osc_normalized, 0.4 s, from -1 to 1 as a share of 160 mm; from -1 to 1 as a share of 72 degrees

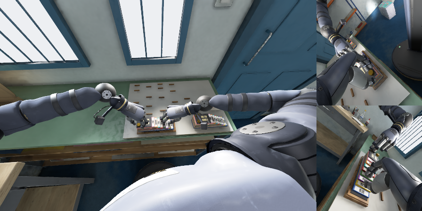R 336 -173 63, 12 32 -94, 31 89 34, 15, tips 15 32 124, 24 62 125, 6 62 125, -10 40 66, -21 39 59. L 369 -24 103, 1 1 -100, 57 82 1, 25, tips 15 -27 124, 24 -68 125, 6 -66 125, -10 -41 63, -21 -39 56. Base. Head -23 55. Camera 115 -28 597, 53 -22 -82, -39 -92 0

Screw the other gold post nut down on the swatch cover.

[0.000, 0.000, 0.000, 0.000, 0.000, 0.000, 0.61, 0.000, 0.000, 0.000, 0.000, 0.000, 0.000, -0.002, -0.001, 0.006, 0.000, 0.000, 0.000, 0.000, 0.000, 0.000, -0.001, 0.003, -0.002, -0.004, -0.001, 0.424, 0.49, 0.000, 0.000, 0.000, 0.000, 0.007, 0.004, 0.000, 0.000, 0.000, 0.001, 0.002, 0.012, -0.002, 0.004, 0.009, 0.000, 0.000, 0.000, 0.000, 0.000]
